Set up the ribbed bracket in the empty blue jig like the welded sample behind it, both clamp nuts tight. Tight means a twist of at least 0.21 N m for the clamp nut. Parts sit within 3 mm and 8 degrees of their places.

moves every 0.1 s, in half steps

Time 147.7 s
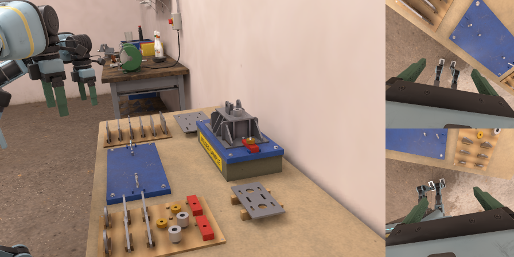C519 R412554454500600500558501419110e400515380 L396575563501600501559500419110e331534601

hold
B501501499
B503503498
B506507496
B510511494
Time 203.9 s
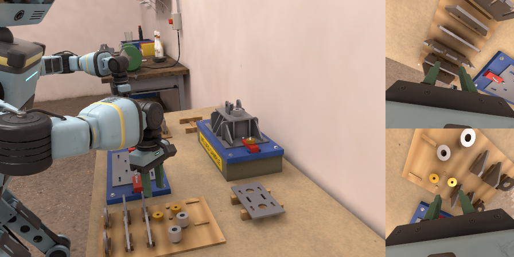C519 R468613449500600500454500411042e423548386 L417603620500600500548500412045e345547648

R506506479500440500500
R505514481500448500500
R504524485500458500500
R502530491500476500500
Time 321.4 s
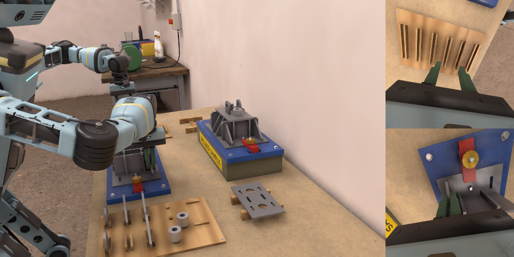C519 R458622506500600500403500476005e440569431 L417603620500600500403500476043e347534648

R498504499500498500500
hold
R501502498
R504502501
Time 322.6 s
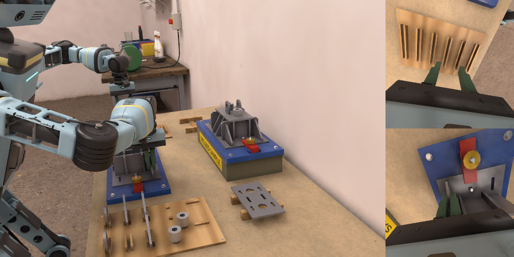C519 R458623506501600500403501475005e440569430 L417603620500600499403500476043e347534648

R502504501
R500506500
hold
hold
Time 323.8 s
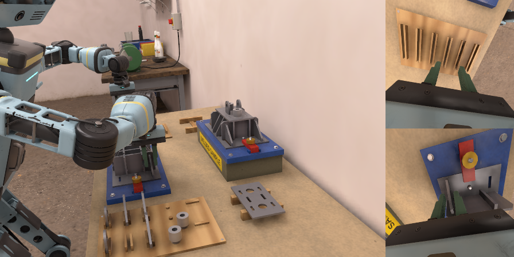C519 R458618506501600500403501475020e440568430 L417603620500600500403500476043e347534648

R494428475
R487436439
R482460407
R479484390
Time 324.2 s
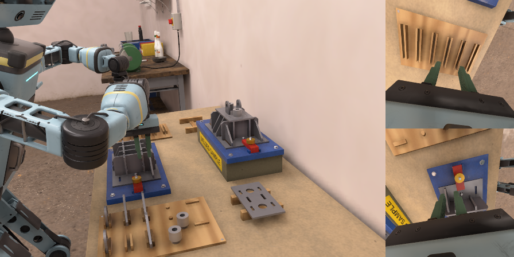C519 R455606491501600500403501475020e439562418 L417603620500600499403500476043e346534648

R476500385499502502500
R476504385
R476504385
R478504386
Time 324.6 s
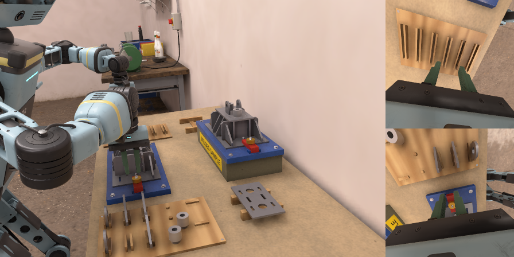C519 R450607465500600500403500476020e428559394 L417603620500600499403500476043e346534648

R478504392e429466412
R481504404
R486510430
R493520467
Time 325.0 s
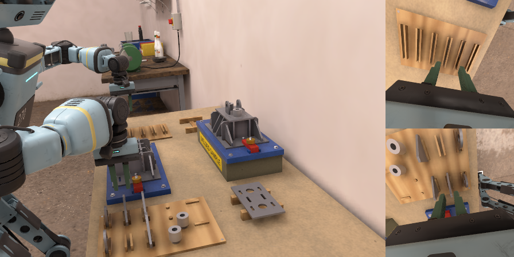C519 R446609447500600500403500476020e413553378 L417603619500600499403500476043e346534648

R497524490
R501520498497500500500
R501512498
R500506500
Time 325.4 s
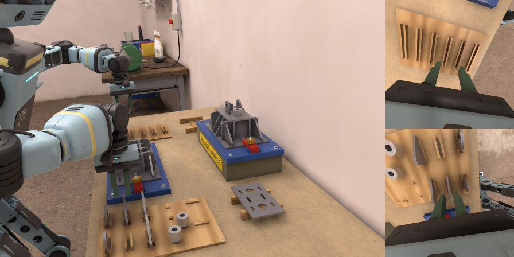C519 R446612447500600499403499476020e412554377 L417603620500600499403500476043e346534648

hold
hold
hold
R502508501
R502520501
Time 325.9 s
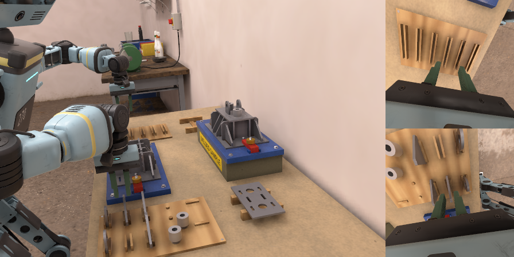C519 R447613447500600499403499476020e412554378 L417603620500600500403500476043e347534648

R500534500
R501544498
R501546498
R500542500
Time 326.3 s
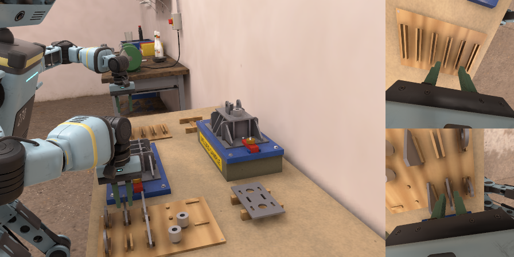C519 R447622447499600499403499476020e412557378 L417603620500600500403500476043e347534648

R500532500
R500520500
R500508500
R500502500
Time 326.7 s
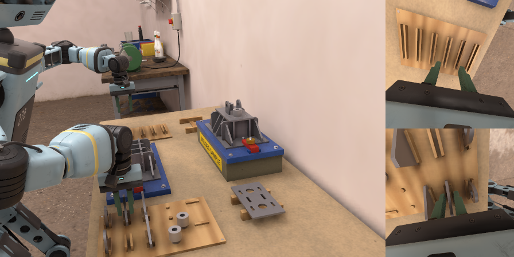C519 R447627447500600499403499476020e412559379 L417603620500600500403500476043e347534648

hold
R500500500500500500480
hold
hold
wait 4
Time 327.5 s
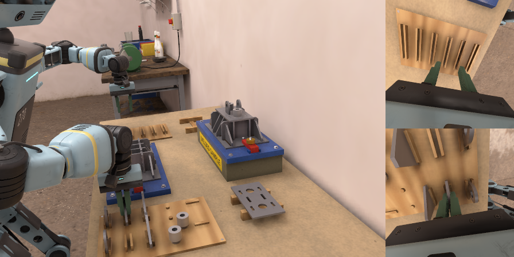C519 R447627447500600499403500476006e412559379 L417603620500600500403500476043e346534648

hold
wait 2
R500486500
R500470500
R498444506
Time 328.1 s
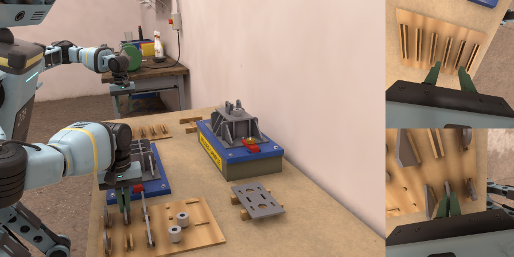C519 R447624447500600499403500476005e412558378 L417603620500600500403500476043e346534648

R495430519
R486454557
R472488597e560522560
R467504617
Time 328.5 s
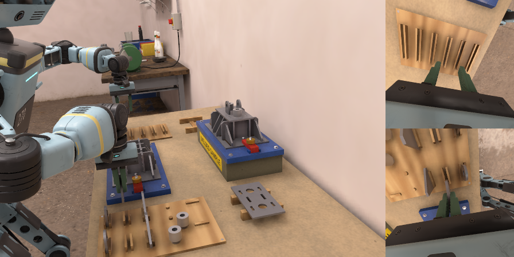C519 R443615459500600499403500476005e420559385 L417603619500600500403500476043e347534648

R468504619
R465506620
R467504617
R469504605
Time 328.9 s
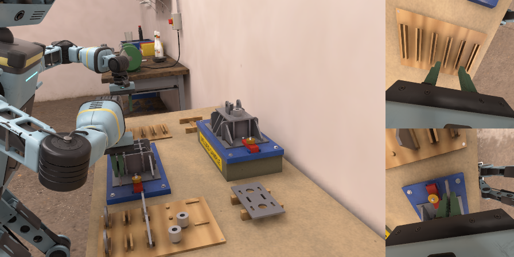C519 R436616485500600499403500476005e433567408 L417603620500600500403500476043e347534648

R474506589
R483512558
R492520527
R497520508
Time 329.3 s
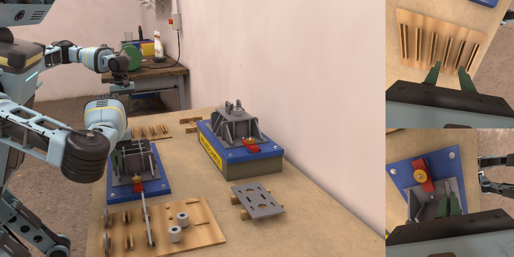C519 R431618498500600499403500476005e436572421 L417603620500600500403500476043e347534648

R499514502
R500506500
R500502500
hold
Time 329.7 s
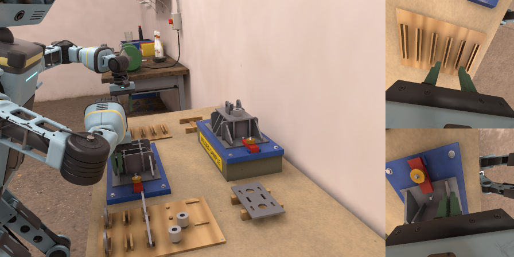C519 R431621498500600499403500476005e436573421 L417603620500600499403500476043e347534648

hold
R501502506
R499504512
R498504509503498500500
R499504502
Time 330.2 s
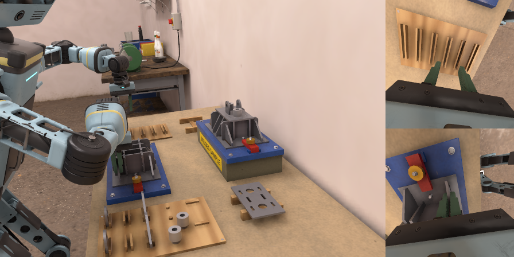C519 R431621500500600500403500475005e436573423 L417603620500600499403500476043e347534648

R500506497500500500500
hold
R500504500
R497502500
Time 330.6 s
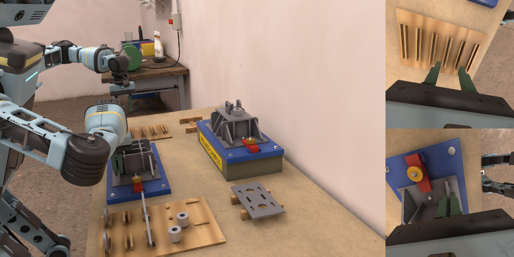C519 R431622500501600500403500475005e436574422 L417603620500600499403500476043e347534648

R500502500500498500500
R504500501
R504500501500502500500
R502500501500504500500
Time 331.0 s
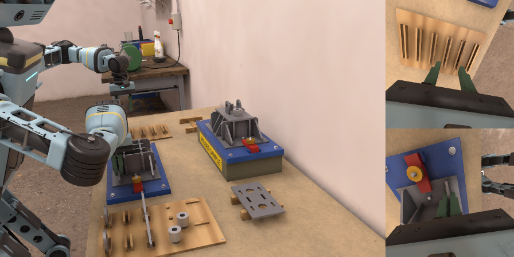C519 R431623500500600500403500475005e436574422 L417603620500600500403500476043e347534648

R499500502
R496500499
hold
R498500499500498500500
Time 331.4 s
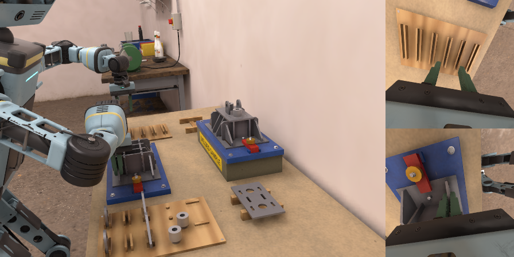C519 R431623500501600500403501476005e436574422 L417603620500600499403500476043e347534648

R500502500
R503502500
R503504500
R500506500
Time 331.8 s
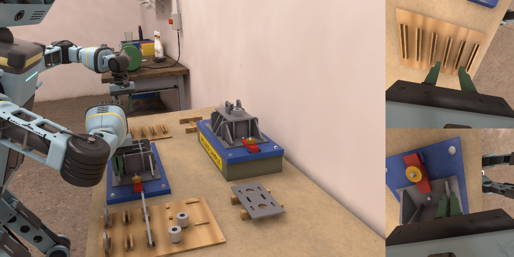C519 R431624500500600500403500475005e435574422 L417603620500600500403500476043e347534648

hold
hold
R500504500502500501515
hold
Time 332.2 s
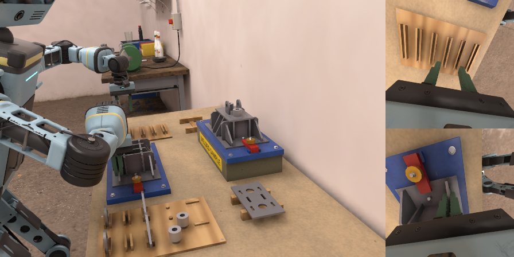C519 R431624500500600499403500475006e435574423 L417603620500600499403500476043e347534648

hold
hold
R500492500
R500480500
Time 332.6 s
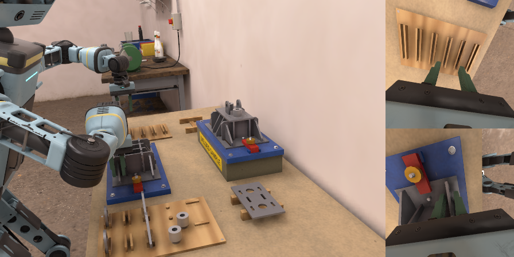C519 R431624500500600500403500475020e435574422 L417603620500600500403500476043e347534648

R501458498500504500500
R502432494500508500500
R508430483500522500500e515452487
R516456464500542500500e508450463
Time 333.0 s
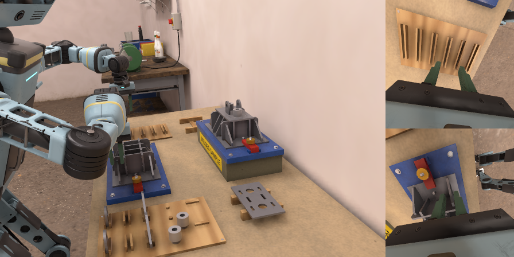C519 R432611498500600500401500484020e438568421 L417603620500600499403500476043e347534648

R522480449500558500500e492472448
R525492446499562502500e484492446
R525498446499562502500e479496448
R524500447500562500500
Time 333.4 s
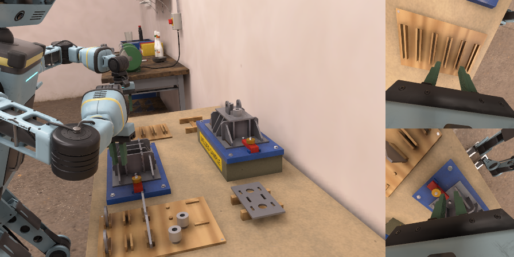C519 R437609488500600500403500523020e435564409 L417603619500600499403500476043e347534648

R524498447498562499500
R523500444497562500500
R525500446500562500500
R524498447500562500500
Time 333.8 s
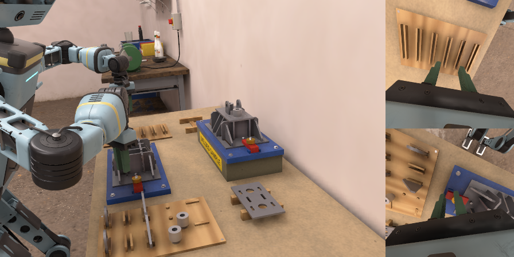C519 R442608476500600500424500565020e429563399 L417603620500600499403500476043e346534648

R524498447500562500500
R524498447500562500500
R525500446498562499500
R525498446498562499500
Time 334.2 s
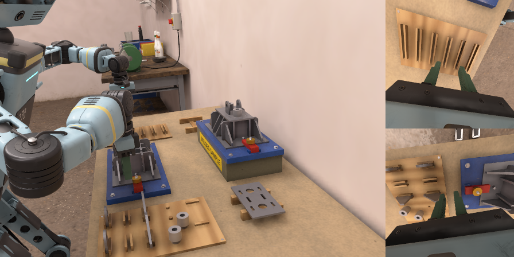C519 R448608463500600500469500595020e423561390 L417603620500600499403500476043e346534648

R524498447500562500500
R524498447500562500500
R524500447500562500500e475480470
R525498446500562500500
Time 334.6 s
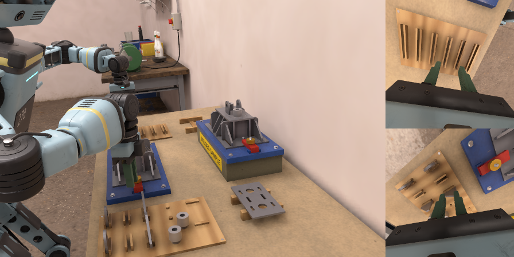C519 R453608451500600500517500599020e417558382 L417603620500600499403500476043e346534648

R525498446500562500500
R524498447500562500500
R524498447500562500500
R524498447499562502500
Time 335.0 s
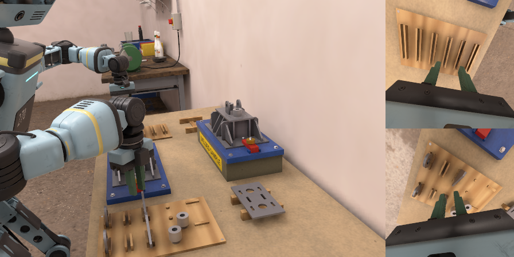C519 R459607439500600500561500579020e412555377 L417603620500600499403500476043e347534648

R524498447497562500500
R525498446498562499500
R524500450500560500500
R520500455500554500500
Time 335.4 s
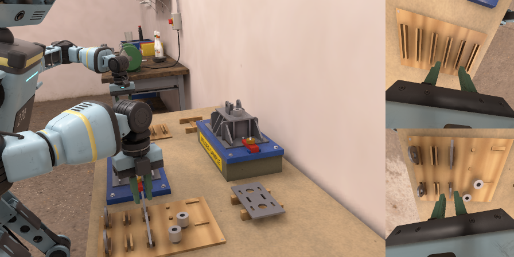C519 R464607428500600500590500543020e408553374 L417603620500600499403500476043e347534648

R514506465498538499500
R509518482498520499500
R504524495500508500500
R500520500
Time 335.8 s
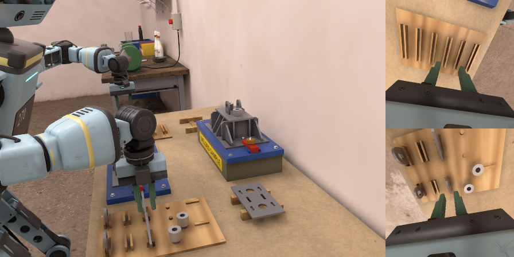C519 R467610423500600499597500524020e407553374 L417603620500600499403500476043e347534648

R498512499
R500506500
hold
hold
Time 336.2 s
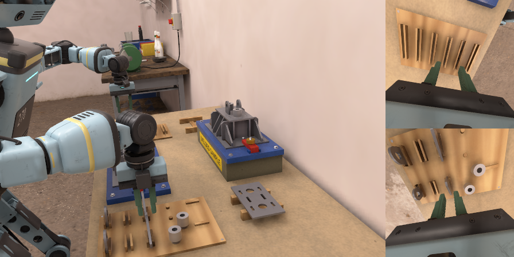C519 R467612423500600499597500524020e407554374 L417603620500600500403500476043e347534648

hold
R499510502
R498522503
R496536502
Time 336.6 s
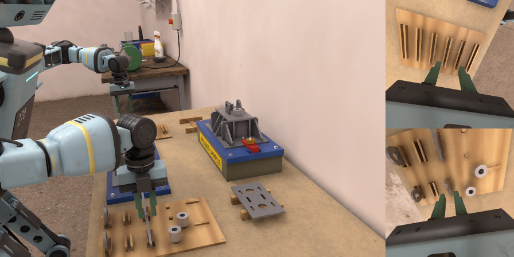C519 R466615424500600499597500525020e407554374 L417603620500600500403500476043e347534648

R497544500
R500548500
R500546500
R500534500
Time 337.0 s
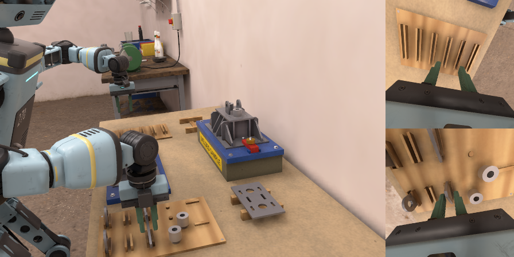C519 R466625424500600499597500525020e407557375 L417603620500600500403500476043e347534648

R499520502
R500508500
hold
hold
R500500500500500500480
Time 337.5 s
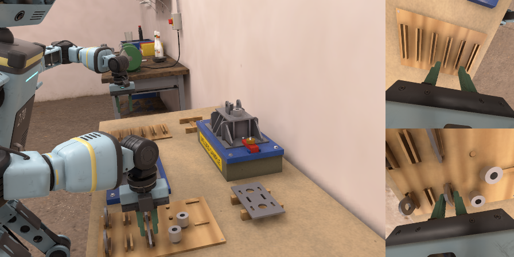C519 R466627424500600499597500525020e407558375 L417603620500600500403500476043e347534648

hold
hold
hold
hold
hold
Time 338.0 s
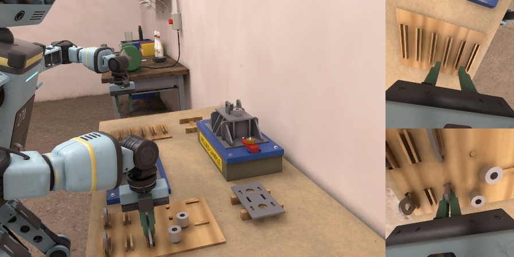C519 R466627424500600499597500525005e407558375 L417603620500600500403500476043e347534648

R500488500
R500470500e501482496
R502440501
R498422509500496500500
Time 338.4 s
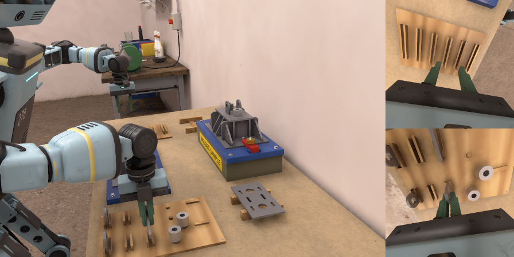C519 R466618424500600499597500525005e407555374 L417603619500600500403500476043e347534648

R493432538500474500500
R490452568500452500500
R489470588500442500500
R488478593500438500500
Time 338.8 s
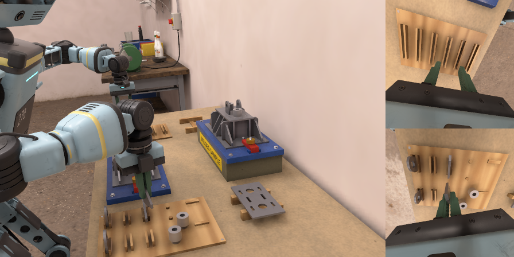C519 R464608439501600499582500558005e413556378 L417603620500600500403500476043e347534648

R488482593499438502500
R487484591502438501500
R486484593502438501500e549508554
R487482591500438500500
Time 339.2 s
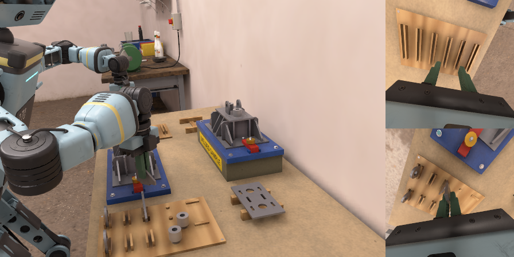C519 R461604459500600499546501589005e424559389 L417603619500600500403500476043e347534648

R488482593500438500500
R487484591500438500500
R487482591500438500500
R488482593502438501500e542484573
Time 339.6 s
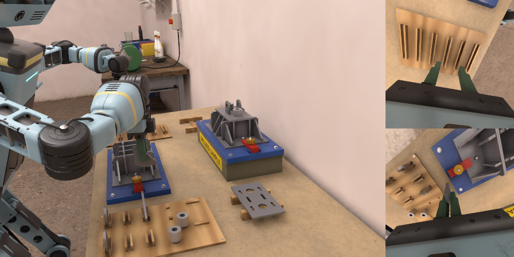C519 R458601480500600499499501600005e434560405 L417603620500600500403500476043e347534648

R488482593502438501500e540472572
R487480591501438498500e536476577
R486482593501438498500
R487480591502438501500e527474582
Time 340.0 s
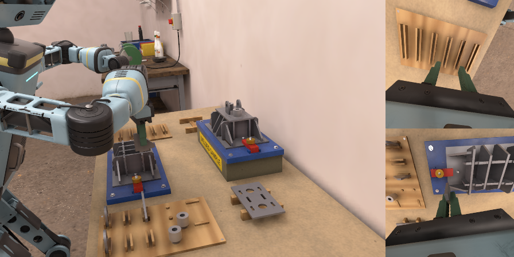C519 R455597500501600499453501588005e442556422 L417603620500600500403500476043e347534648

R487482591502438501500e521462583
R487482591501438498500e516468584
R486480593501438498500
R487482591500438500500
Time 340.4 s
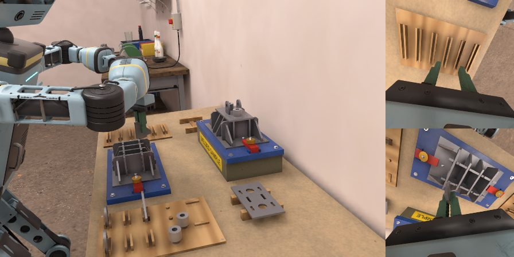C519 R452593520501600499418502557005e446549441 L417603620500600500403500476043e347534648

R487480591500438500500
R487482591500438500500
R487482591501436498500
R487484591503436500500
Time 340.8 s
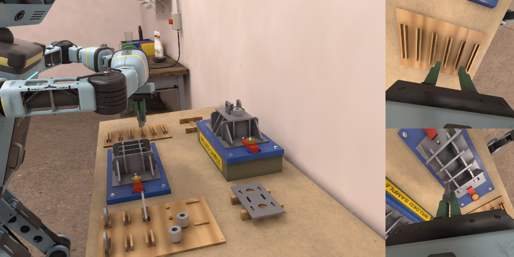C519 R449589540502600499401502511005e444545462 L417603620500600500403500476043e347534648

R488502590502438501500
R489526583500444500500
R492566555501464498500
R496602525501484498500
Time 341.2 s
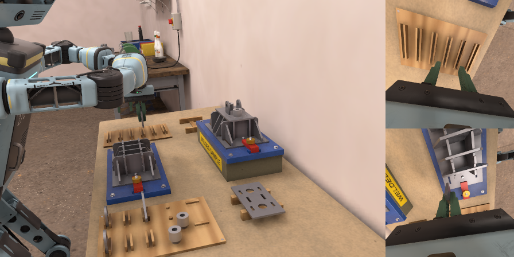C519 R446598555502600498403501477005e438546478 L417603620500600499403500476043e347534648

R499610504500494500500
R501596498
R501570498
R498546499
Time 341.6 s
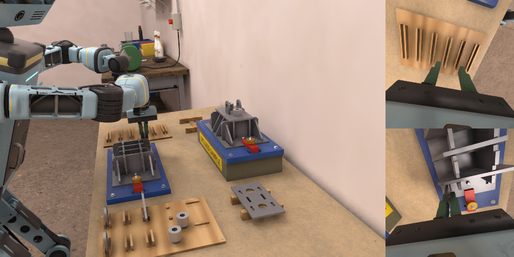C519 R447617556502600498403501476005e436556480 L417603620500600500403500476043e347534648

R498526499
R498516499
R500506500
hold
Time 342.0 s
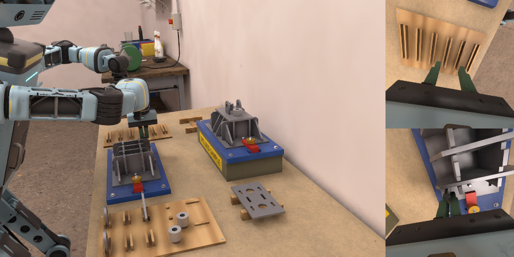C519 R446620556502600499403501476005e435558480 L417603620500600500403500476043e347534648

hold
R502504494
R503506490
R502506491
R500506497
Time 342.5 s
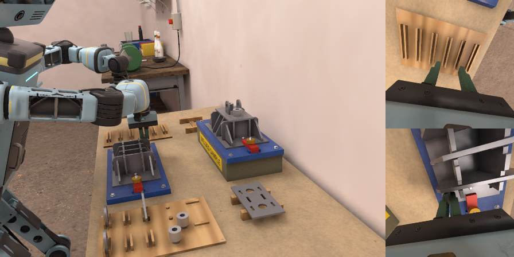C519 R447621554502600499403501476005e436559478 L417603620500600500403500476043e347534648

R500506500
R500504500
R500504500500498500500
R498502499
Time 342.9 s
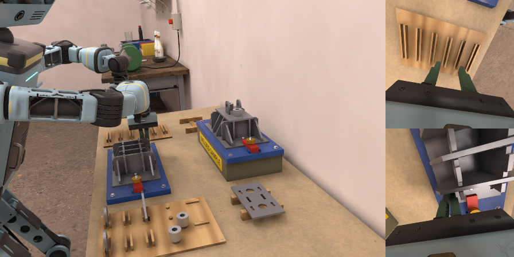C519 R447622554502600499403501475005e436560478 L417603620500600499403500476043e347534648

R500502500
R503500500
R503500500500502500500
R502500501500504500500
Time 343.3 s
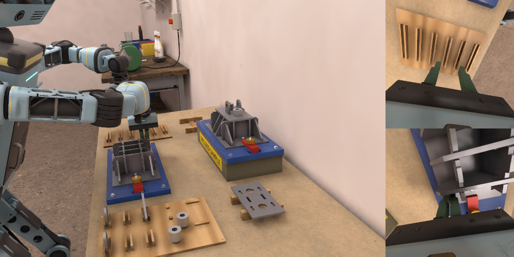C519 R447623554501600499403501475005e435560478 L417603620500600500403500476043e347534648

R498500499
R496500499
R497500500500498500500
R497502500500496500500
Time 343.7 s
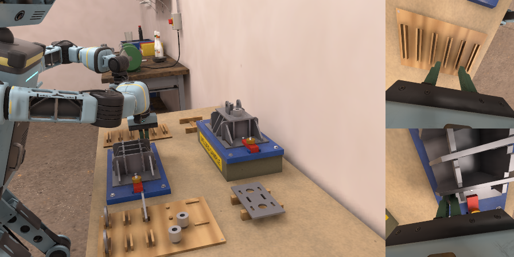C519 R447623554502600499403501476005e436560478 L417603620500600499403500476043e347534648

R500502500
R504502501
R502504501502502501500
R500506500500502500500
